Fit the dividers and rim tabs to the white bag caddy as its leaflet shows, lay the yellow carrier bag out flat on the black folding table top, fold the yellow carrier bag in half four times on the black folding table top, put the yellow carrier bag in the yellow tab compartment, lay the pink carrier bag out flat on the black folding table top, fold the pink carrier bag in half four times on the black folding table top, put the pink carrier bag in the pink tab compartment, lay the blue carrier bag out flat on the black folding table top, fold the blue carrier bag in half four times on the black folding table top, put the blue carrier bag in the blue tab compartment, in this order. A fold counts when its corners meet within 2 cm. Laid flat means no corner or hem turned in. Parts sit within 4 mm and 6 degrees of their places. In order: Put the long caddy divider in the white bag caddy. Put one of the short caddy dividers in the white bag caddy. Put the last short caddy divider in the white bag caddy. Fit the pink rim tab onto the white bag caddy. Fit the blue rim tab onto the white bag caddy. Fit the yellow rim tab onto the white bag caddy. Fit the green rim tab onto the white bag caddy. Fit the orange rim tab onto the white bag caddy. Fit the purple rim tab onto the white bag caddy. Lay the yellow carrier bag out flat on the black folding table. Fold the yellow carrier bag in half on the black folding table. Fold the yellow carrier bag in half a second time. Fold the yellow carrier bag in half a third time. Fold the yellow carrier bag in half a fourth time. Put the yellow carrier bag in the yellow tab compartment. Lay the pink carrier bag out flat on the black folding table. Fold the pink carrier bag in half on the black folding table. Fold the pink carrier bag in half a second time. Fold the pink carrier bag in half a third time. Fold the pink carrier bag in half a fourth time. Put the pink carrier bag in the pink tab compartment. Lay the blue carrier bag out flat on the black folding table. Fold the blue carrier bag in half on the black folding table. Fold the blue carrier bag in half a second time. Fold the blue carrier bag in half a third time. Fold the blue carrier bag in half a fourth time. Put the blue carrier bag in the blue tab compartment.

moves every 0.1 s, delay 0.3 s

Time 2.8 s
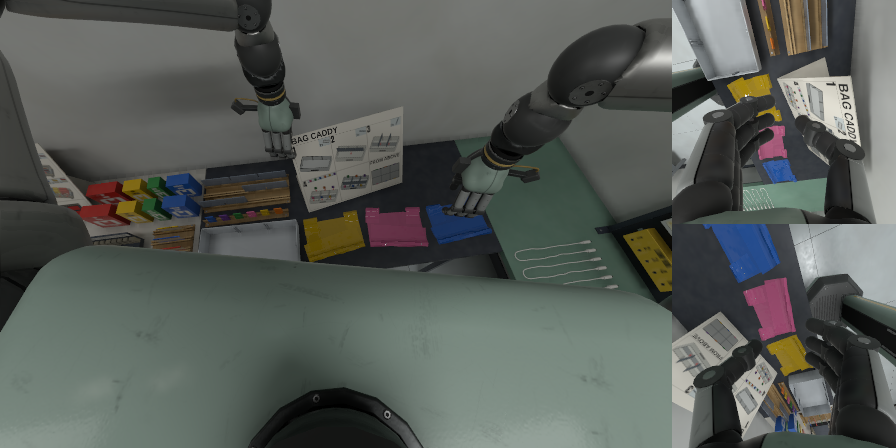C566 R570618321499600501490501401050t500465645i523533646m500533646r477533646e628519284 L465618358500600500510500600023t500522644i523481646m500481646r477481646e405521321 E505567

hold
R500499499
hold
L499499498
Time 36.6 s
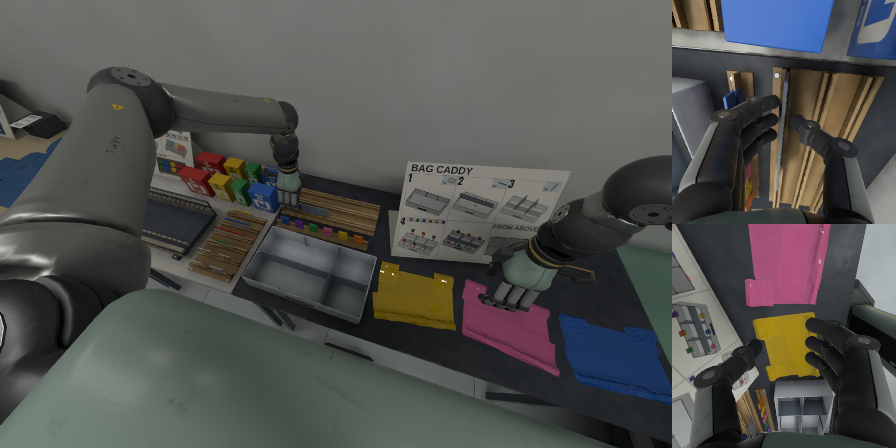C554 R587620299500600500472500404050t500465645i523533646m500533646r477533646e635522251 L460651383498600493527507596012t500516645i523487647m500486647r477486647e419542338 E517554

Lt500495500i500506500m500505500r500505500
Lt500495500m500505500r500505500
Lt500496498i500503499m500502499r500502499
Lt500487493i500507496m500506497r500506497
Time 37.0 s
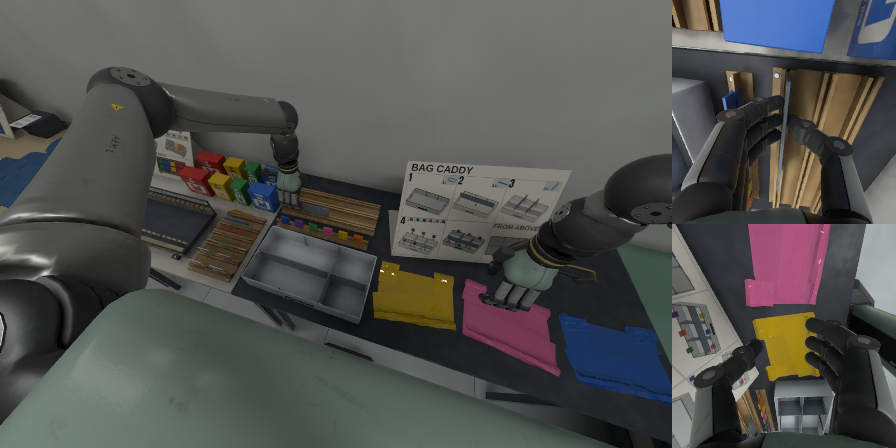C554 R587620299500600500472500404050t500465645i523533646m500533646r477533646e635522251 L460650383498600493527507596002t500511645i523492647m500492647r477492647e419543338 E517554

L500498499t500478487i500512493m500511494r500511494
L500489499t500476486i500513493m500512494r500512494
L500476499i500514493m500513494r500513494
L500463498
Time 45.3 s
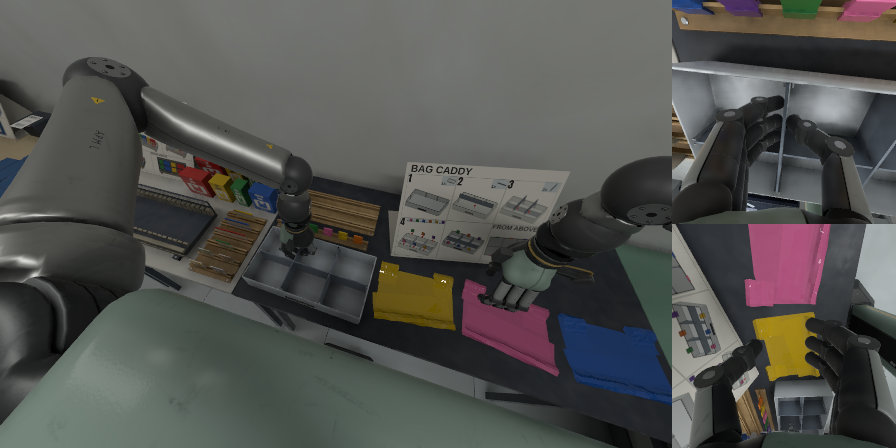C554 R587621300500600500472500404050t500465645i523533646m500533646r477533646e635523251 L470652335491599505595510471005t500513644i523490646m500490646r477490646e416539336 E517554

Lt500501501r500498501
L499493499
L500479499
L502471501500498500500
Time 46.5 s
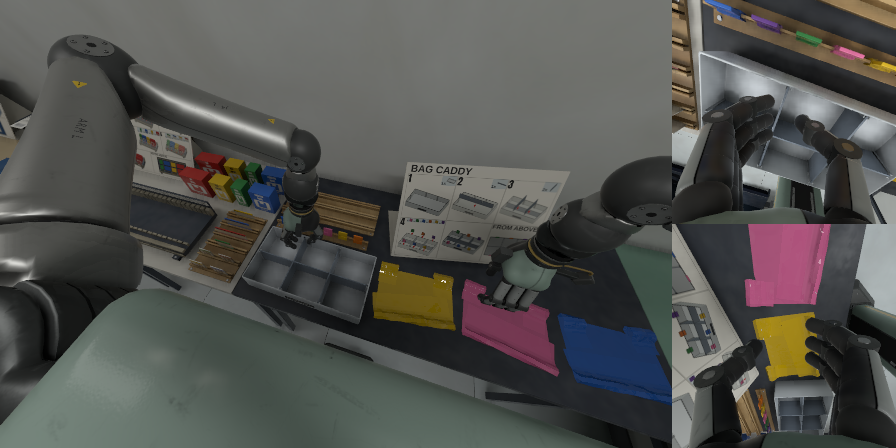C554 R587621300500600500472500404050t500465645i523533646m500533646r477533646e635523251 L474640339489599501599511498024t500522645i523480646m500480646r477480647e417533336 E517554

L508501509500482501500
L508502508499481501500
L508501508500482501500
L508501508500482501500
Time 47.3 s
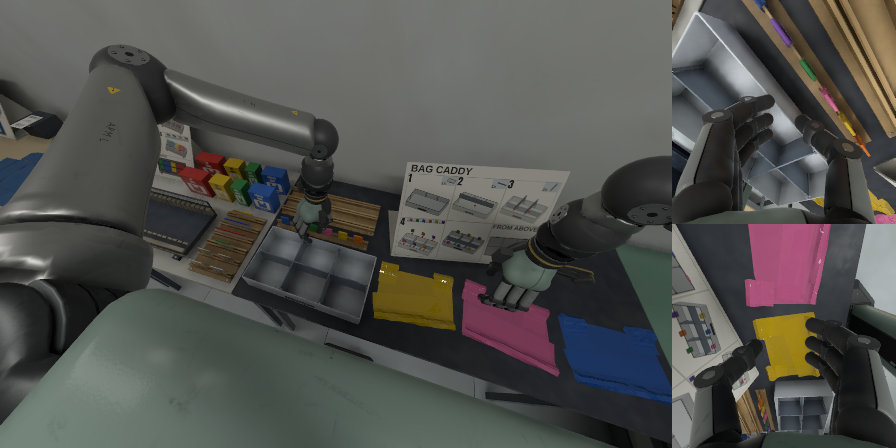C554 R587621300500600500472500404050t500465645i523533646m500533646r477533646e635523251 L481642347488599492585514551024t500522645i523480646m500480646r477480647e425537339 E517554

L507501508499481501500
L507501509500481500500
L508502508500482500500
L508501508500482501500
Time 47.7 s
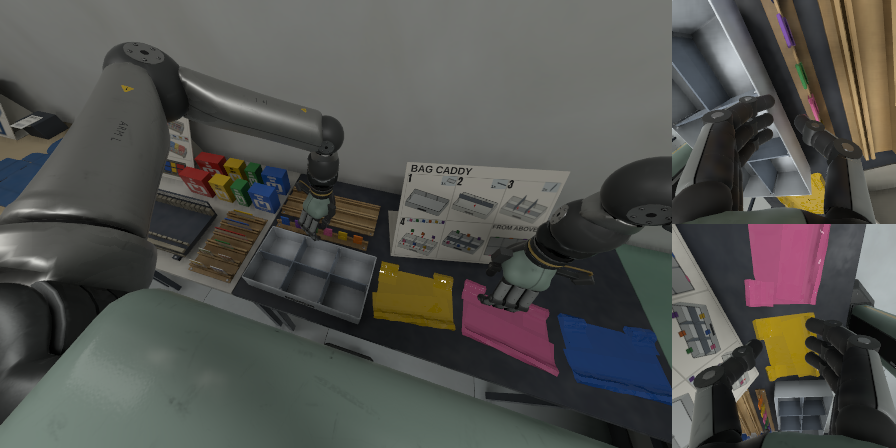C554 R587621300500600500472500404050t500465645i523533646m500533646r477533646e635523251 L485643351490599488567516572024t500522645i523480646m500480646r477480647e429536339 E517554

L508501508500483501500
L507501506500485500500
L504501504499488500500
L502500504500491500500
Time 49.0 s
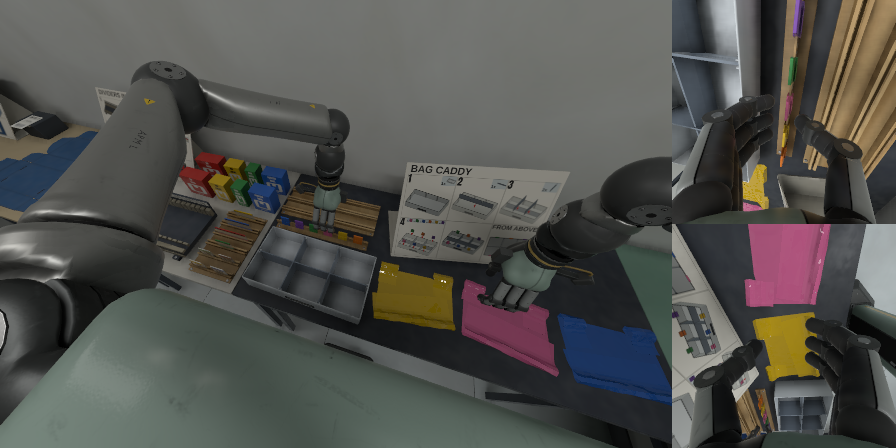C554 R587621300500600500472500404050t500465645i523533646m500533646r477533646e635523251 L491645357495598483527518595024t500522645i523480646m500480646r477480647e434542341 E517554

L499512499t500494500i500506500m500506500r500506500
L499508499t500495500i500506500m500505500r500506500
Lt500494500i500506500m500506500r500506500
Lt500494500i500506500m500506500r500506500
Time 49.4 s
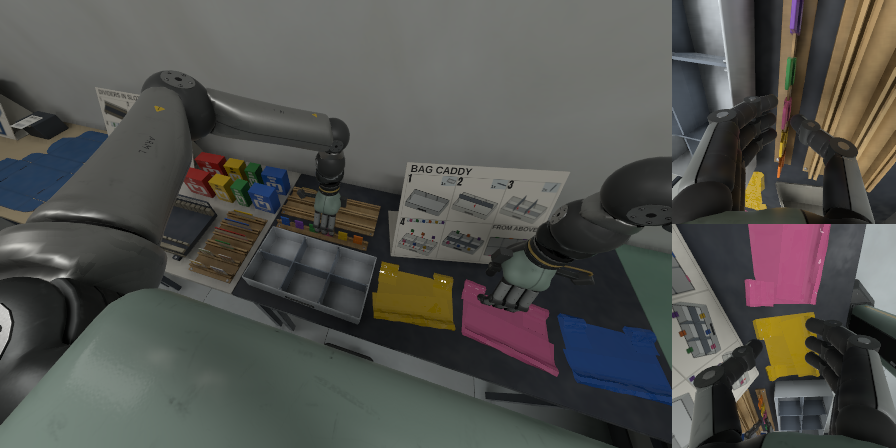C554 R587621300500600500472500404050t500465645i523533646m500533646r477533646e635523251 L491650357495598483527518595016t500517645i523484647m500483647r477485647e435546341 E517554

Lt500494500i500506500m500506500
Lt500499499i500502499m500502499r500502499
L499500499t500497498i500502499m500503498r500502499
Lt500494496i500502498m500505497r500503498
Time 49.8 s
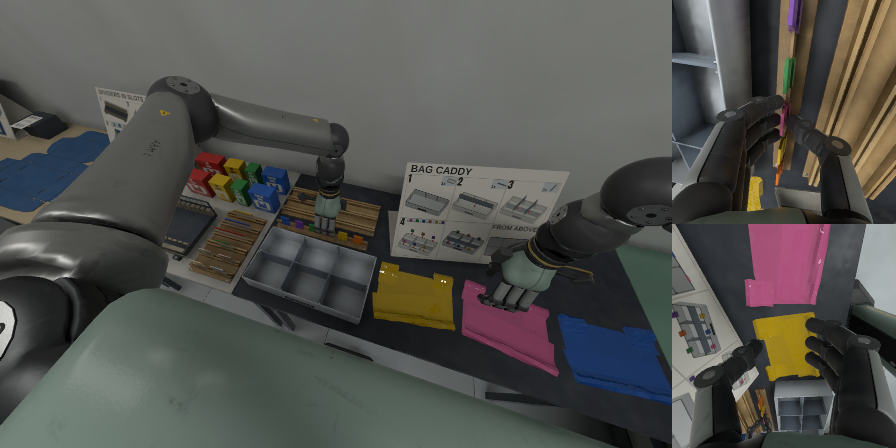C554 R587621299500600500472500404050t500465645i523533646m500533646r477533646e635523251 L491653357495598483527518595004t500511645i523491647m500489647r477492647e435547341 E517554

Lt500492496i500503498r500503498
Lm500506498
L499498499r500502499
L499490499
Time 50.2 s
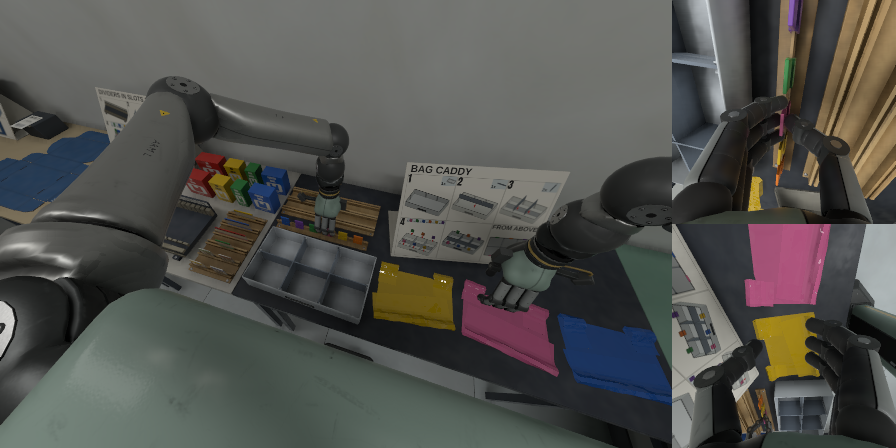C554 R587621300500600500472500404050t500465645i523533646m500533646r477533646e635523251 L491653357495598483527518595001t500509645i523495646m500491647r477496646e435547341 E517554

L500479499m500507497
L499468498e498477498
L496462495t500494498m500508497e496466496
L485471484e484475495
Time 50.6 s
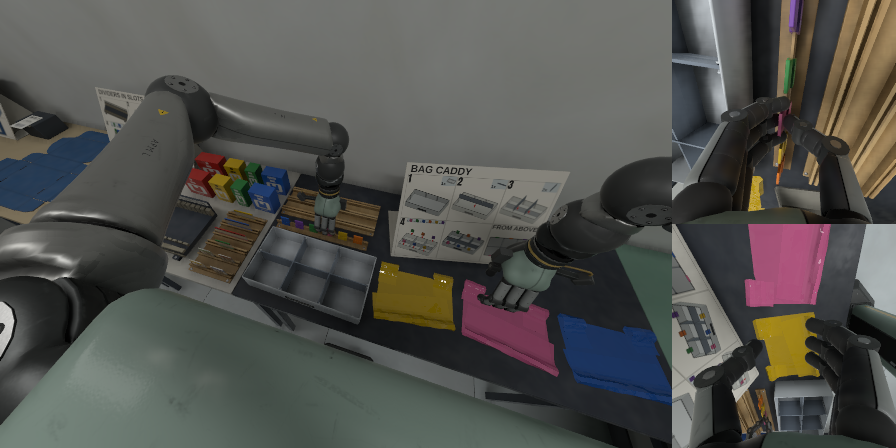C554 R587621299500600500472500404050t500465645i523533646m500533646r477533646e635523251 L491652357495598483527518595000t500507644i523497645m500490647r477498645e435546341 E517554

L473482472e470487493
L466493465499501500500
L465498465
L466500465
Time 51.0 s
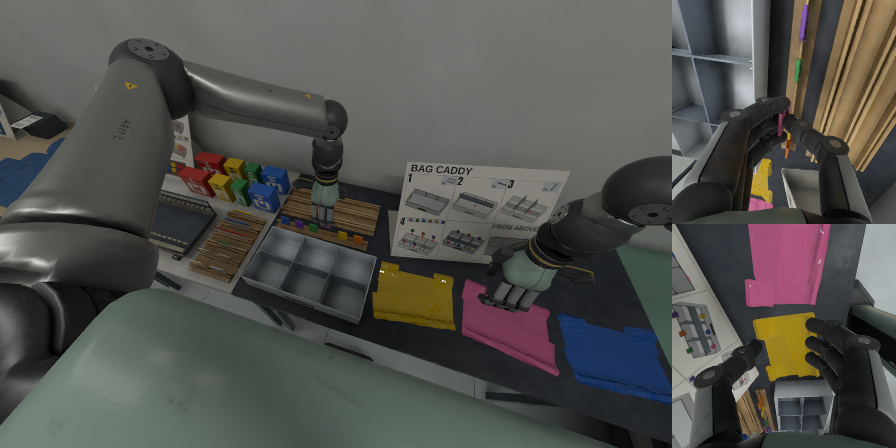C554 R587621299500600500472500404050t500465645i523533646m500533646r477533646e635523251 L488638354495599484527517595000t500507644i523497645m500490647r477498645e430535339 E517554

L466501464499501501500
L466500463
L466500463e466501484
L466500464499501500500e467501482
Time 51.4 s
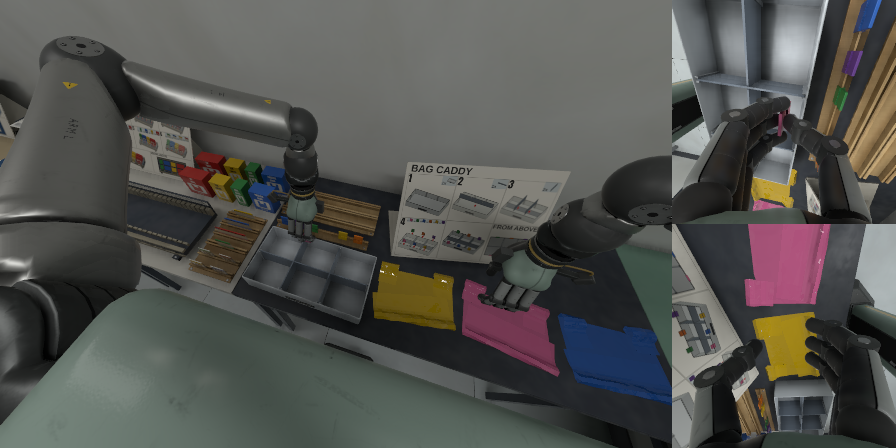C554 R587621300500600500472500404050t500465645i523533646m500533646r477533646e635523251 L476636341495598483528517594000t500507644i523497645m500490647r477498645e413534334 E517554

L467500464498501500500e468504481
L468500466
L471501469
L479503477499501501500
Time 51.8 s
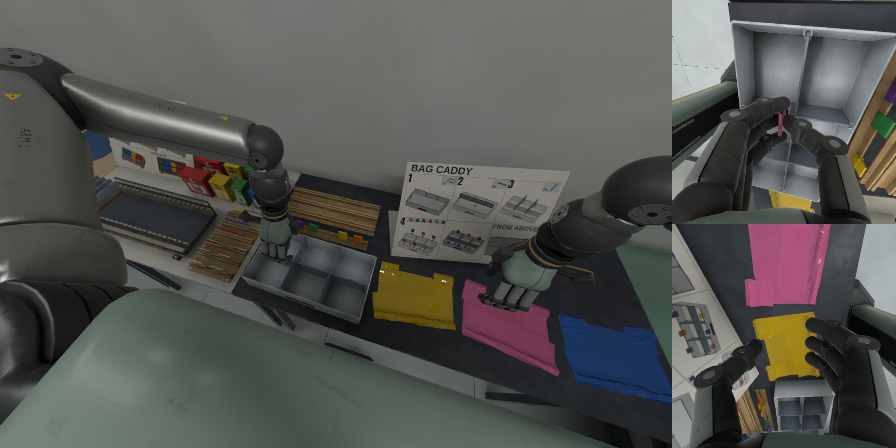C554 R587621300500600500472500404050t500465645i523533646m500533646r477533646e635523251 L460636323494598483529518594000t500507644i523497645m500490647r477498645e398535327 E517554

L487504485
L494503493
hold
hold
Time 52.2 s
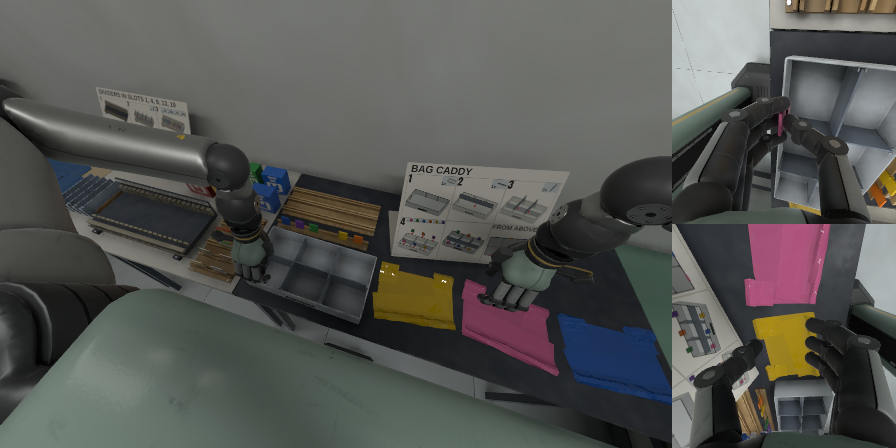C554 R587621300500600500472500404050t500465645i523533646m500533646r477533646e636523251 L449637311494598481529519594000t500507644i523497645m500490647r477498645e386539318 E517554

hold
hold
L500500501499501501500
L500500503498501501500
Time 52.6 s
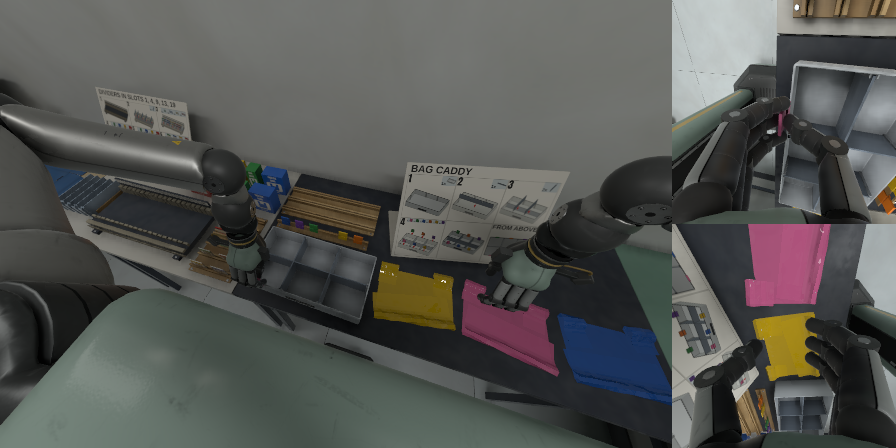C554 R587621300500600500472500404050t500465645i523533646m500533646r477533646e635523251 L446638309494598481530520593000t500507644i523497645m500490647r477498645e384539317 E517554

hold
hold
L499501499
L499504499
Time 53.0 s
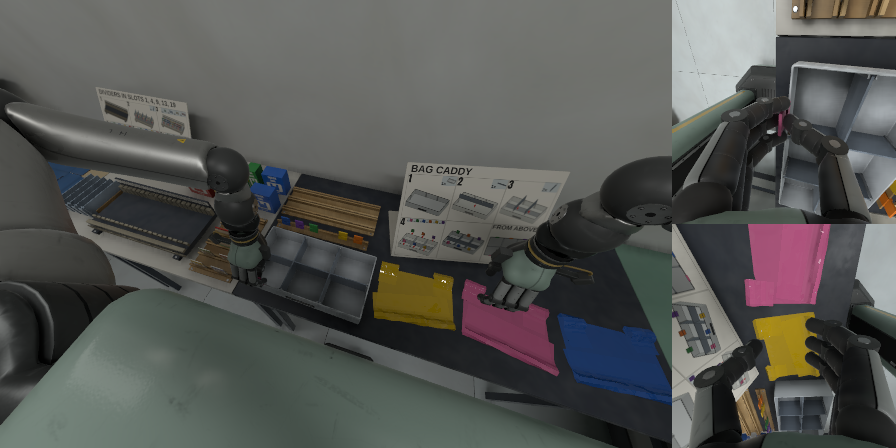C554 R587621300500600500472500404050t500465645i523533646m500533646r477533646e635523251 L446639310493597479531522593000t500507644i523497645m500490647r477498645e385539318 E517554

L500505499t500495498i500501500m500509496
L500505500
L500505500
L500505499
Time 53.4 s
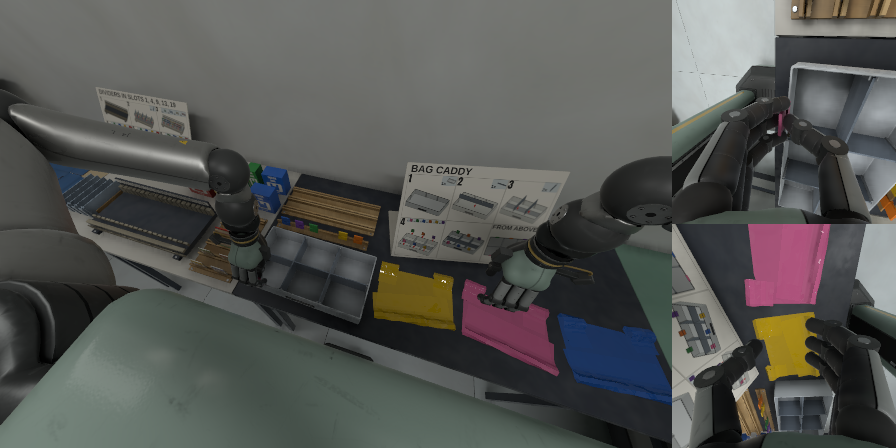C554 R587621300500600500472500404050t500465645i523533646m500533646r477533646e635523251 L446640310492597479531523593000t500507644i523497645m500490647r477498645e385540318 E517554

L500504499
L500504499
L500504499
L500503499
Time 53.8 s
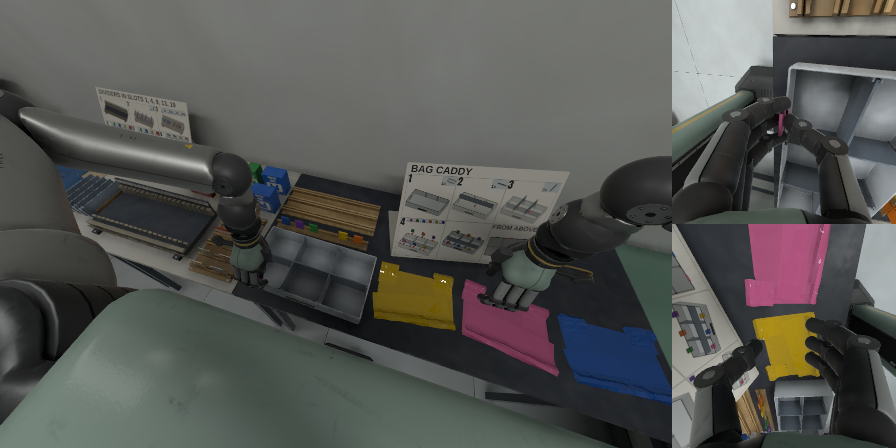C554 R587621300500600500472500404050t500465645i523533646m500533646r477533646e635523251 L446642310492597479531522592000t500507644i523498645m500490647r477498645e386541319 E517554

hold
hold
hold
Lt500498499m500504499
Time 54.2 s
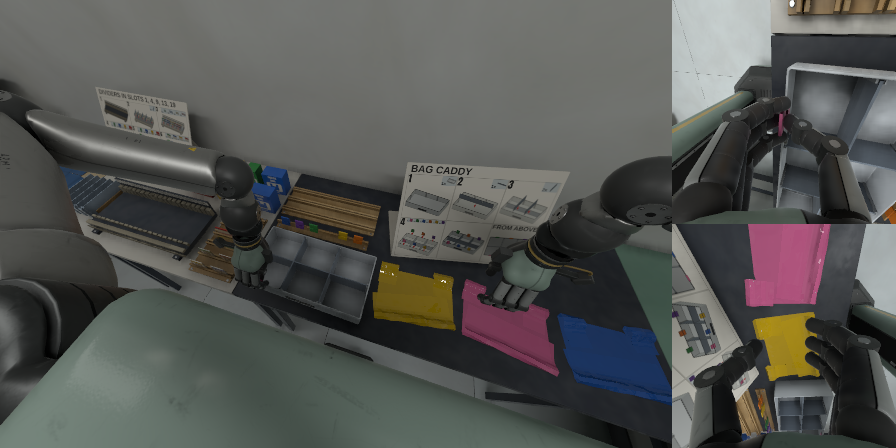C554 R587621300500600500472500404050t500465645i523533646m500533646r477533646e635523251 L446644310493597479531522593000t500507644i523498645m500490647r477498645e386542319 E517554

Lt500501500m500500501
Li500499500m500499500r500499500
Lt500501500
Lt500501500i500498500m500499499r500498500
Lt500502499i500497500m500498499r500497500
Lt500506500i500493501m500495500r500493501
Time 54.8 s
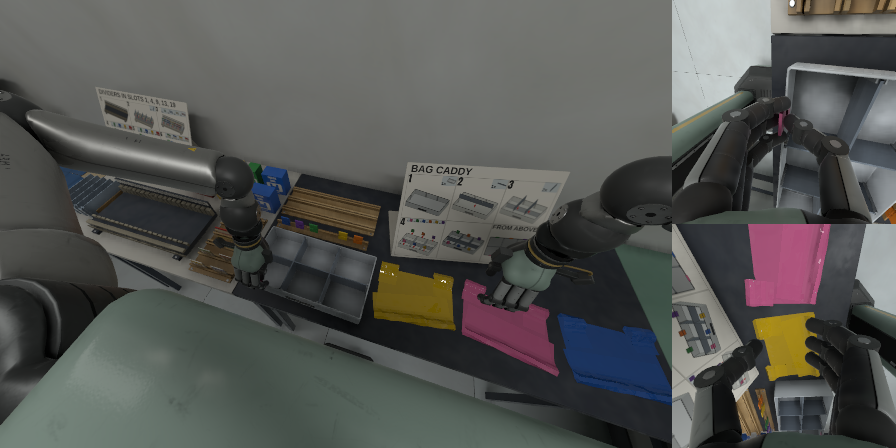C554 R587621300500600500472500404050t500465645i523533646m500533646r477533646e635523251 L446644310493597479531522593002t500509645i523498645m500489648r477498645e386542319 E517554

Lt500509500i500488501m500492500r500488501
Lt500511501i500486502m500491500r500486502
Li500489501r500489501
Li500493501m500498500r500493501
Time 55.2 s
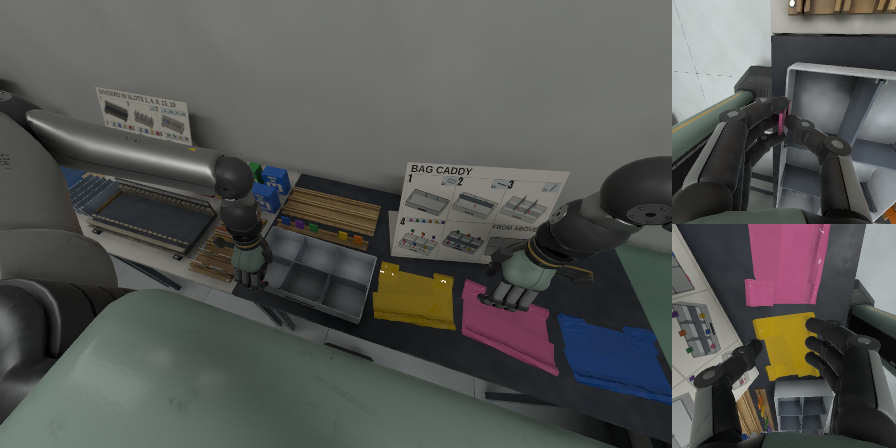C554 R587621300500600500472500404050t500465645i523533646m500533646r477533646e635523251 L446644310493597479531522593006t500510644i523495645m500487647r477495645e386542319 E517554

Lt500503500
hold
L499499499i500499500r500499500
L499491499
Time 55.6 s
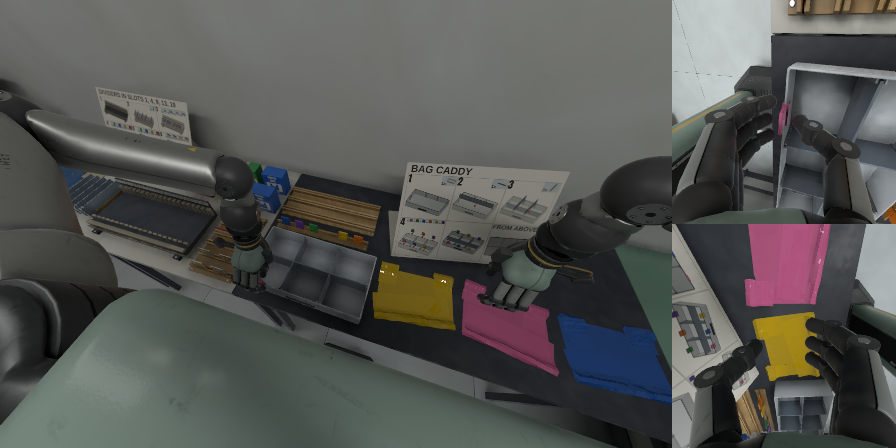C554 R587621300500600500472500404050t500465645i523533646m500533646r477533646e635523251 L446644310493597479531522593023t500520645i523483646m500479647r477483646e386542319 E517554

L500478500e498487496
L502475511
L505480527
L506489540500499500500
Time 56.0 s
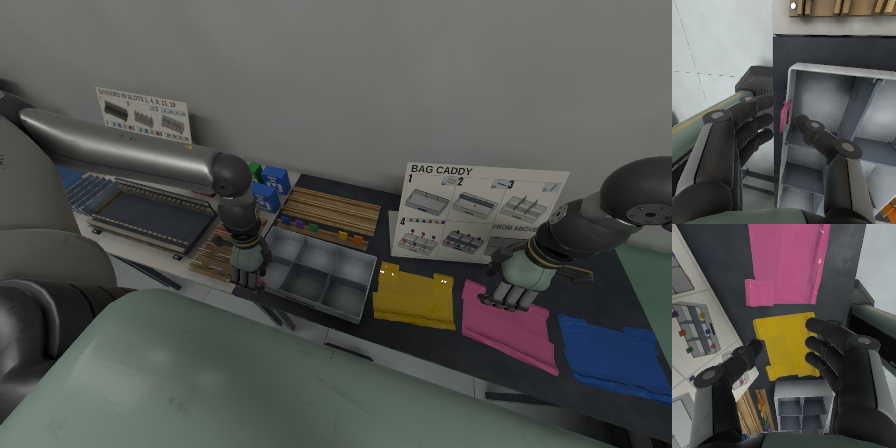C554 R587621300500600500472500404050t500465645i523533646m500533646r477533646e635523251 L446641309493597479531522593024t500522645i523480647m500480647r477481646e386541318 E517554

L507497546501499500500
L507500548502499500500
L507501547e519493514
L506501547501499499500
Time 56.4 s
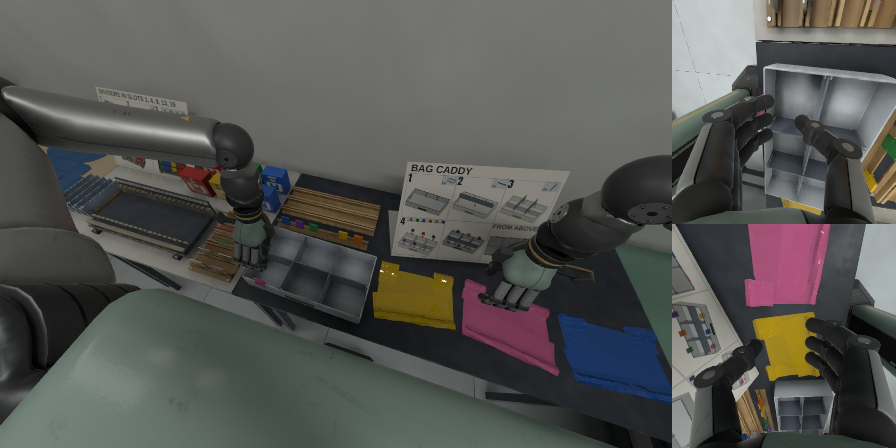C554 R587621300500600500472500404050t500465645i523533646m500533646r477533646e635523251 L448634323493598479530522593024t500522645i523480647m500480647r477480646e387536319 E517554

L507500547502499499500
L507501547502499500500
L507501549502499500500
L506506542502499499500
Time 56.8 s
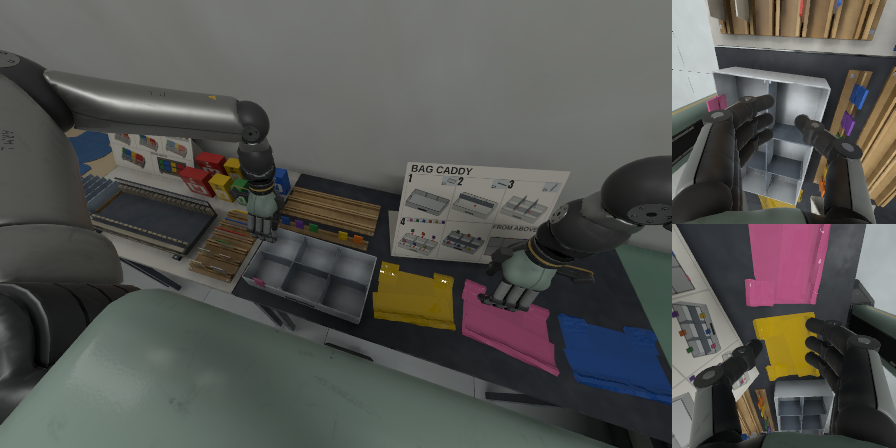C554 R587621300500600500472500404050t500465645i523533646m500533646r477533646e635523251 L450635342494598480529521593025t500522645i523480647m500480647r477480646e395534325 E517554

L505514532502499499500e524505512
L502520519
L500519507
L499513500
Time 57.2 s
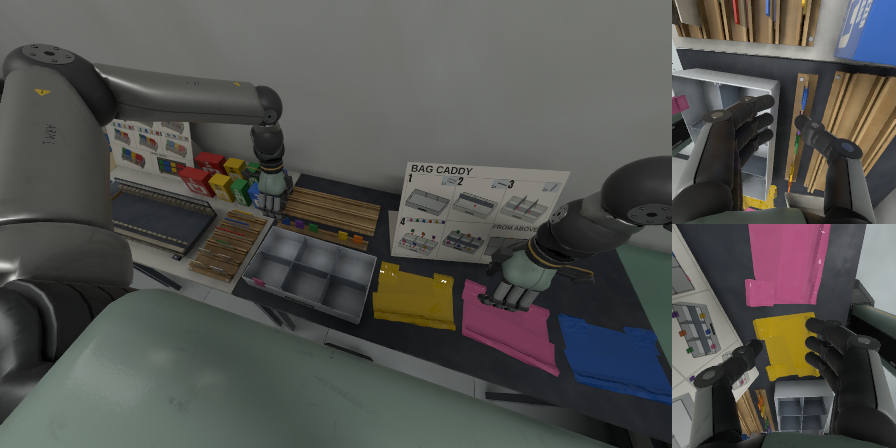C554 R587621300500600500472500404050t500465645i523533646m500533646r477533646e635523251 L453636363495598482528519594025t500522645i523480647m500480647r477480646e406535331 E517554

hold
hold
hold
L500500499t500499500m500501500
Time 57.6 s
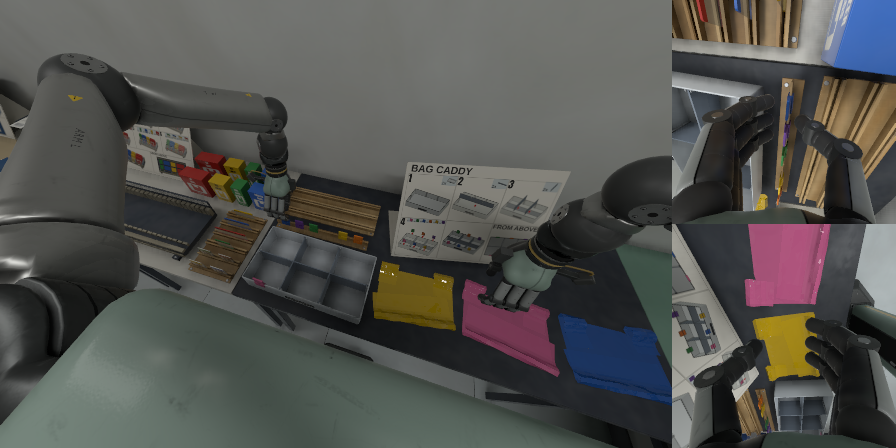C554 R587621299500600500472500404050t500465645i523533646m500533646r477533646e635523251 L454644368495598483527518594025t500522645i523480646m500480647r477480646e411538334 E517554

L500505500t500496500i500504500m500505500r500503500
L500511500t500494500i500505500m500506500r500505500
L500515500m500506500
L500515499t500494500i500505500m500506500r500505500
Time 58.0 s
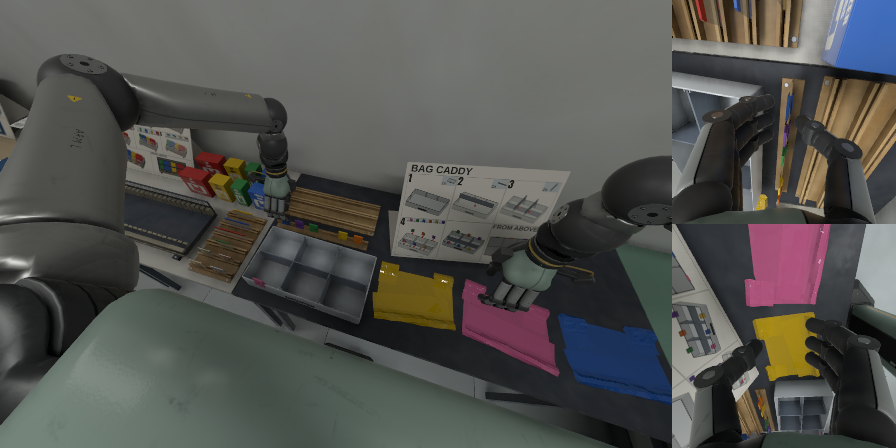C554 R587621300500600500472500404050t500465645i523533646m500533646r477533646e635523251 L454644368495598483527518595024t500522645i523480646m500480647r477480646e410538334 E517554

L499512499t500494500i500505500m500506500r500505500
L499508499t500495500i500505500m500506500r500505500
Lt500494500i500505500m500506500r500505500
Lt500494500i500505500m500506500r500505500
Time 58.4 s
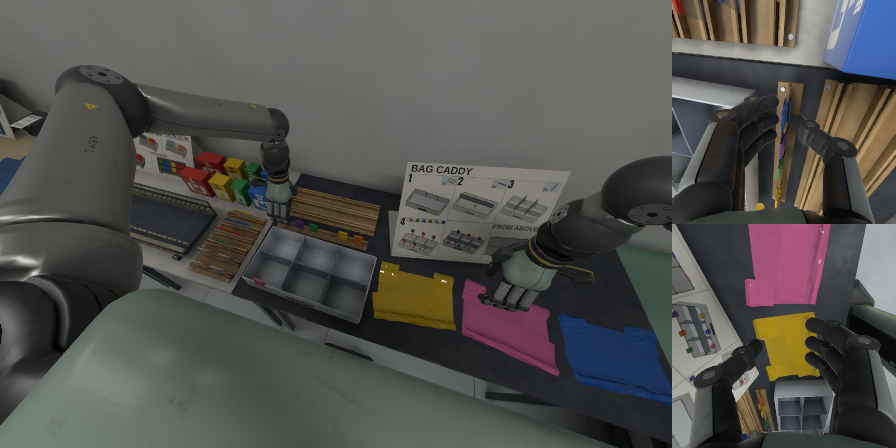C554 R587621300500600500472500404050t500465645i523533646m500533646r477533646e635523251 L454651368495598483527518595011t500515645i523486647m500487647r477486646e412541335 E517554

Lt500494500i500505500r500505500
Lt500500499i500505500m500501499r500505500
Lt500497499i500501500m500505498r500500499
L500500499t500494497i500501499m500507497r500501499
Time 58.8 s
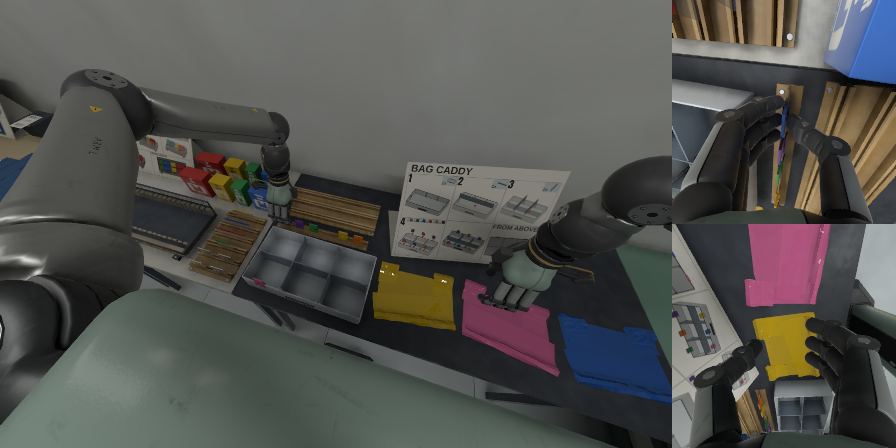C554 R587621300500600500472500404050t500465645i523533646m500533646r477533646e635523251 L454653368495598483527518595002t500511645i523491647m500492648r477491647e412543335 E517554

Lt500490495i500502498m500508497r500501498
Lr500502499
L500497499t500491496m500508497r500502499
L500489499m500509497
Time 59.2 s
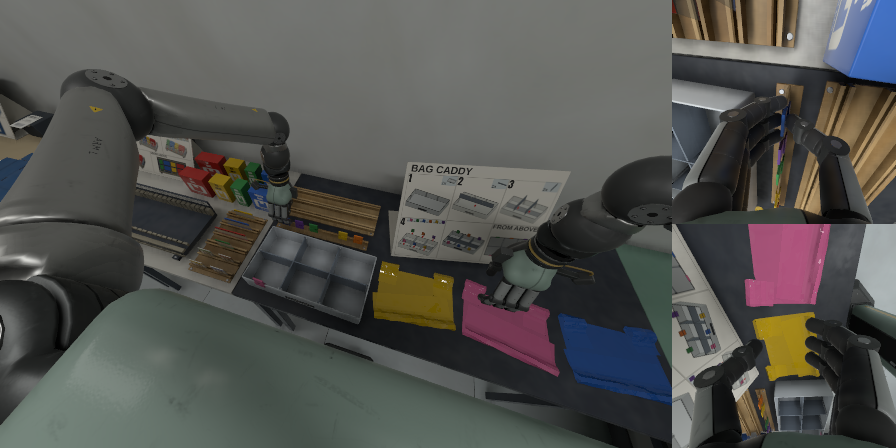C554 R587621300500600500472500404050t500465645i523533646m500533646r477533646e635523251 L454653368495598483527518595000t500510645i523494647m500492648r477494646e412543335 E517554

L500478499
L500467497m500510496
L502461492
L506471476
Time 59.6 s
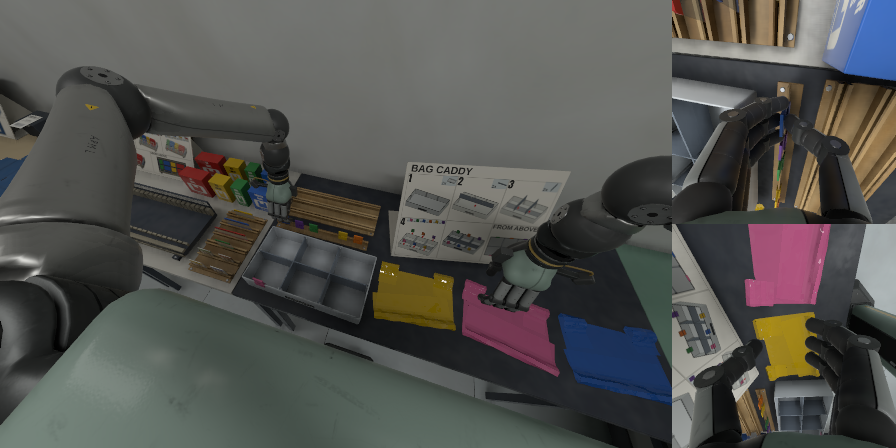C554 R587621300500600500472500404050t500465645i523533646m500533646r477533646e635523251 L454651368495598483527518595000t500508644i523496645m500491648r477495645e412542335 E517554

L510484460e488491493
L512494452499501501500e490496495
L512499450e494500497
L513501450e495501498
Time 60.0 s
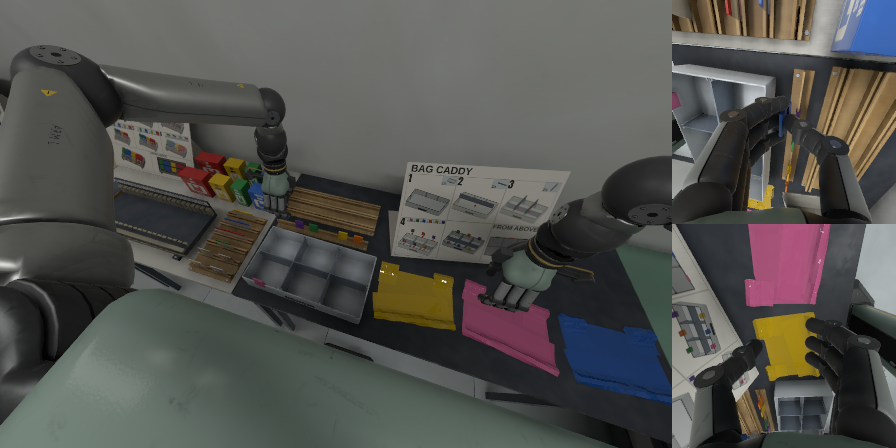C554 R587621300500600500472500404050t500465645i523533646m500533646r477533646e635523251 L456637361495599484527517595000t500508644i523496645m500491648r477495645e407535332 E517554

L513500451499500500500
L513500450
L513500450499501500500
L513500451
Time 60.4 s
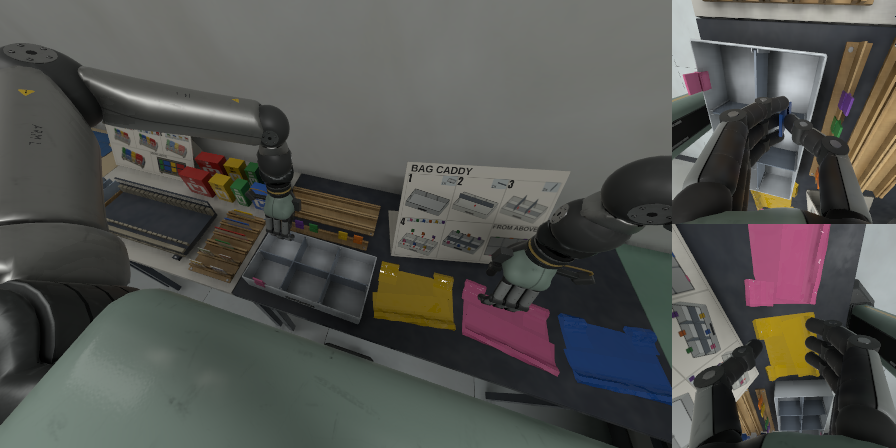C554 R587621300500600500472500404050t500465645i523533646m500533646r477533646e635523251 L462636340494598483528518594000t500508644i523496645m500491648r477495645e403534330 E517554

L512500451498501500500
L512500452e518501508
L511501456e521501509
L508503468e516503508
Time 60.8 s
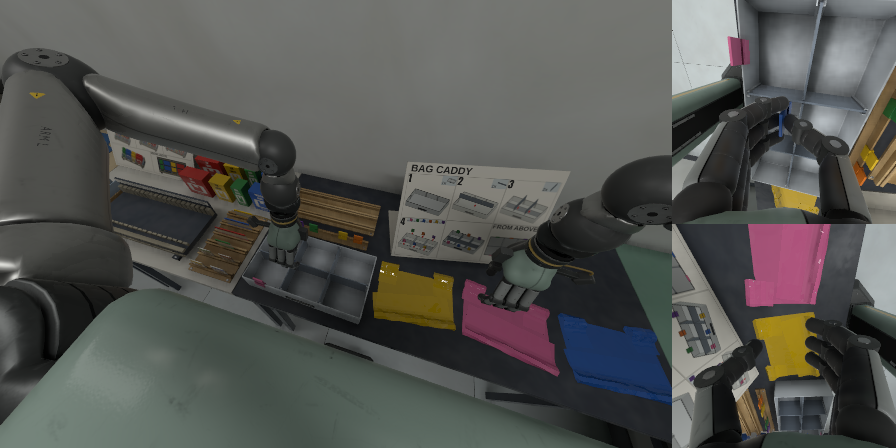C554 R587621300500600500472500404050t500465645i523533646m500533646r477533646e635523251 L467636321494598483529519594000t500508644i523496645m500491648r477495645e405536331 E517554

L505505479t500493498
L502504489
hold
hold
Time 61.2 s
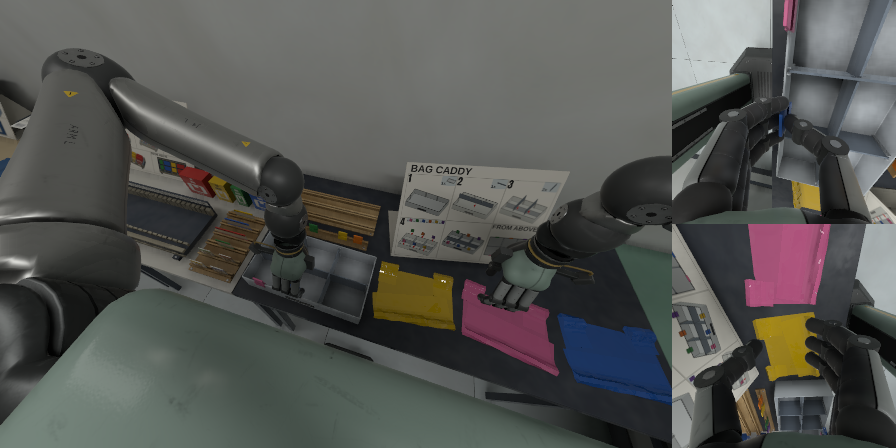C554 R587621300500600500472500404050t500465645i523533646m500533646r477533646e635523251 L472637303494598481529520594000t500508644i523496645m500491648r477495645e412537335 E517554

hold
hold
L500499500
hold
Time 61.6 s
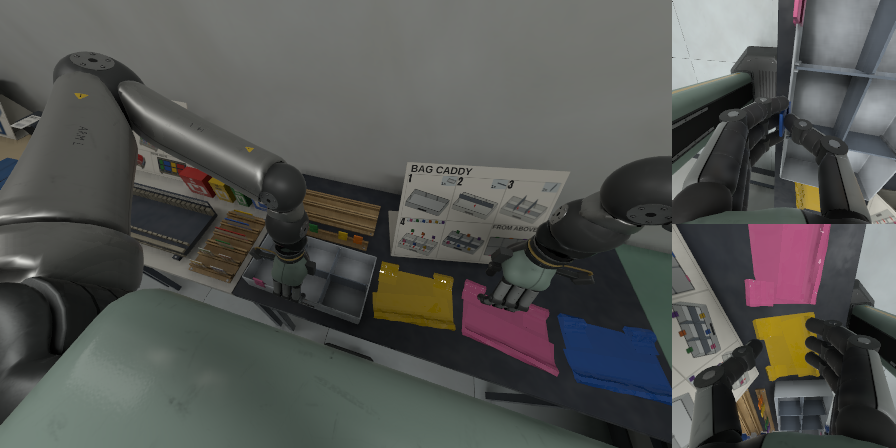C554 R587621300500600500472500404050t500465645i523533646m500533646r477533646e635523251 L473638300494598481529520593000t500508645i523496645m500491648r477495645e414538336 E517554

L500500500t500493497m500511495
hold
hold
hold
L499499499499502500500
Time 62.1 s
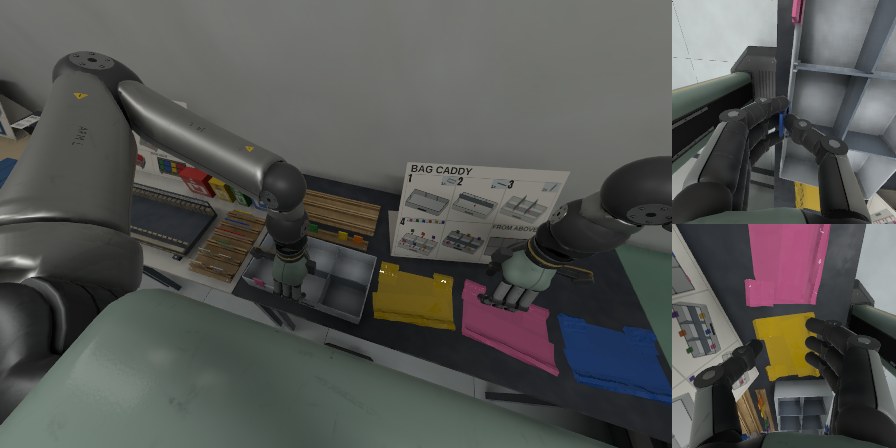C554 R587621300500600500472500404050t500465645i523533646m500533646r477533646e635523251 L473638301494598481529520593000t500508645i523496645m500491648r477495645e414538336 E517554

L499498499498505500500
L499498499498505501500
L499499499
L499501499
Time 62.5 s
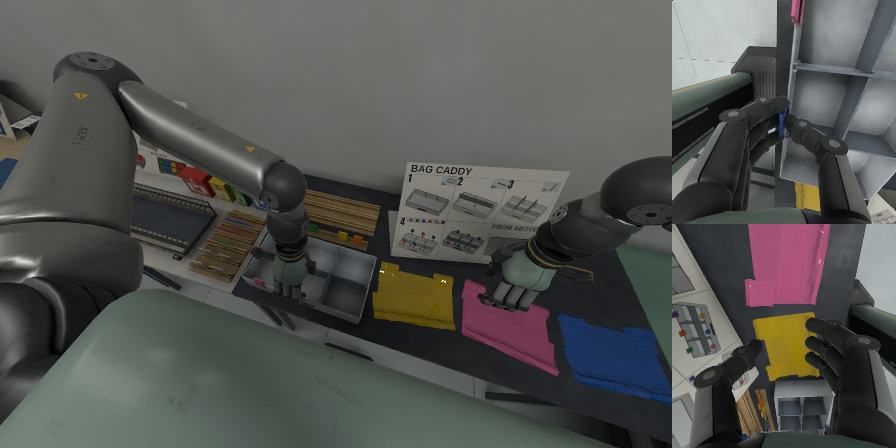C554 R587621300500600500472500404050t500465645i523533646m500533646r477533646e635523251 L473638301494598481530520593000t500508645i523496645m500491648r477495645e414538336 E517554

L499503499
L499504499
L499505499
L500505499
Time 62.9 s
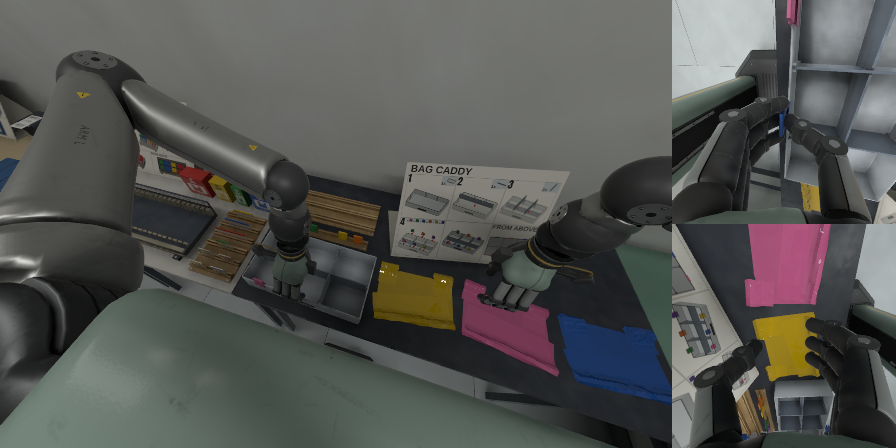C554 R587621300500600500472500404050t500465645i523533646m500533646r477533646e635523251 L473638300492597479534523591000t500508645i523496645m500491648r477495645e415538336 E517554

L500505499
L499505499
L499505499
L499505499
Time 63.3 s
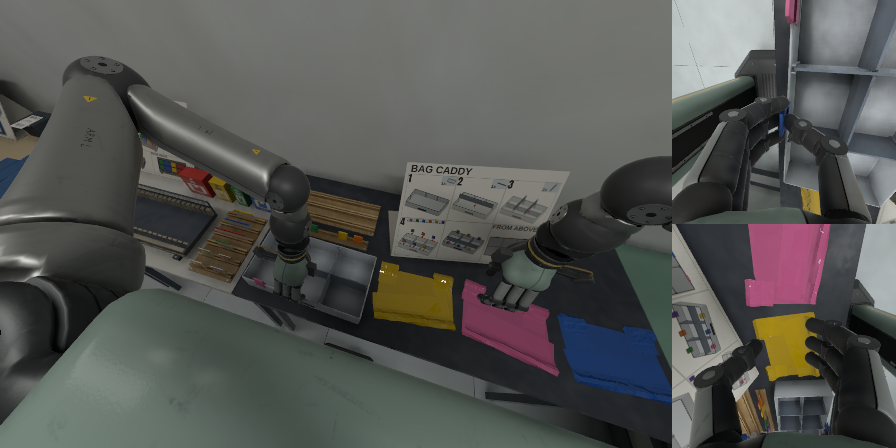C554 R587621300500600500472500404050t500465645i523533646m500533646r477533646e635523251 L473640301492597479534523591000t500508645i523496645m500491648r477495645e416539336 E517554

L500504499
hold
hold
Lr500501500
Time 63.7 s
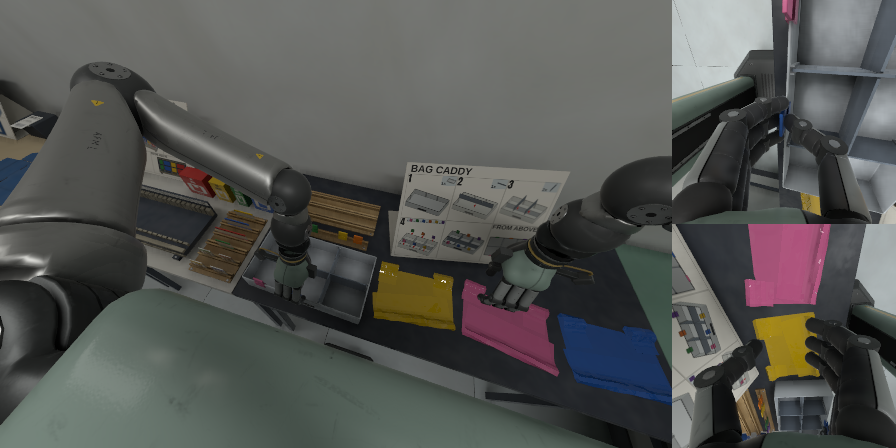C554 R587621300500600500472500404050t500465645i523533646m500533646r477533646e635523251 L473643300492597479534523591000t500508645i523496645m500491648r477495645e416541337 E517554

Lt500497499m500505498
Lt500501500m500500501r500499500
Li500499500m500499500
Lt500501500r500499500
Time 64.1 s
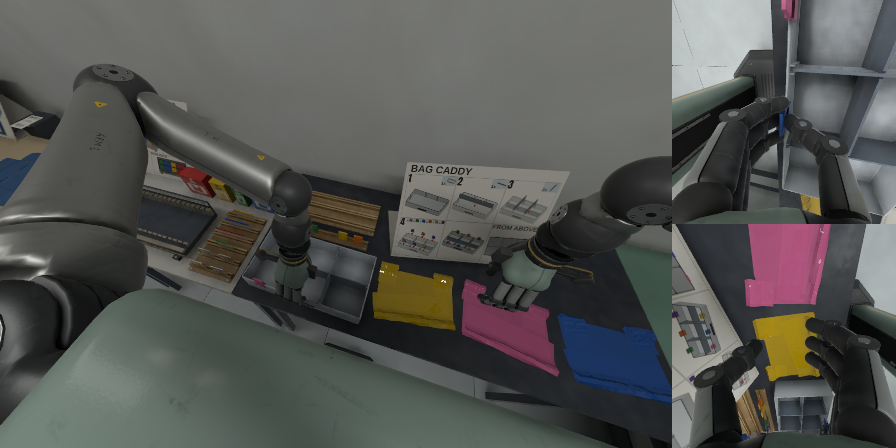C554 R587621300500600500472500404050t500465645i523533646m500533646r477533646e635523251 L473644300492597479534523591000t500508645i523496645m500491648r477495645e416542337 E517554

Lt500501500i500498500m500499499r500499500
Lt500502500i500497500m500499499r500498500
Lt500506499i500494500m500494499r500494500
Lt500509499i500490501m500493499r500490501
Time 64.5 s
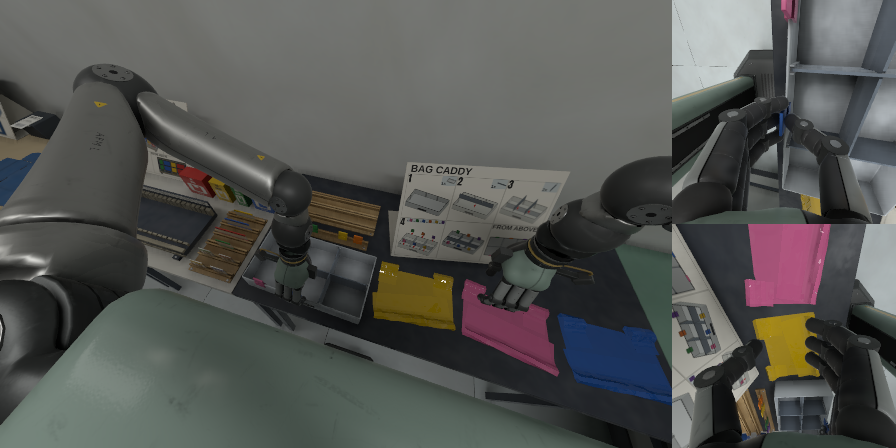C554 R587621300500600500472500404050t500465645i523533646m500533646r477533646e635523251 L473644300492597479534523591003t500510646i523495645m500489648r477494645e416542337 E517554

Lt500511499i500487501m500491499r500487501
Lt500508500i500490502
Li500494501r500495501
Lm500499500
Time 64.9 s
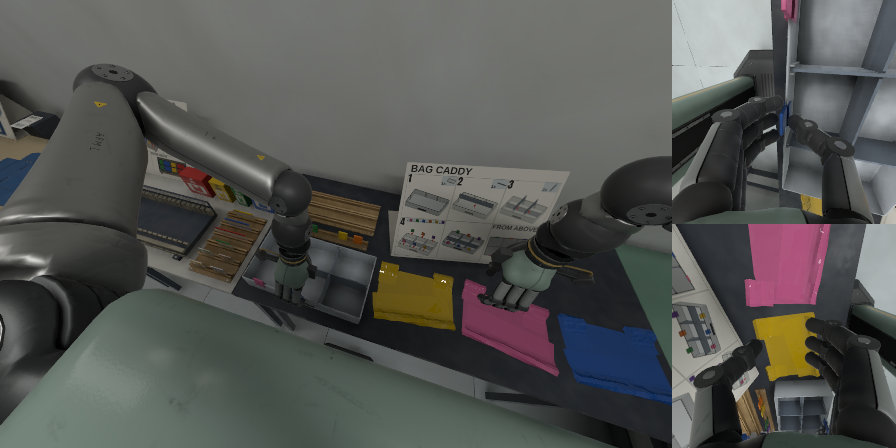C554 R587621300500600500472500404050t500465645i523533646m500533646r477533646e635523251 L473643300492597479534523591013t500515645i523488645m500484647r477487646e416542337 E517554

L499491500
L500478501
L506475510
L515482525501499500500
